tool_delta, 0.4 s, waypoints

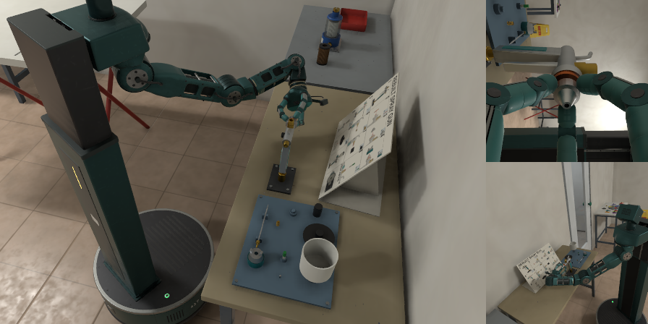R 179 765 979, -24 0 -97, -49 -86 13, 23, tips 0 -20 153, 17 10 152, -17 10 153. Base. Camera 1735, 1 70 71, 100 -2 0

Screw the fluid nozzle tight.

R500500500500500520483t500508498i492496497m508495496 B500500500
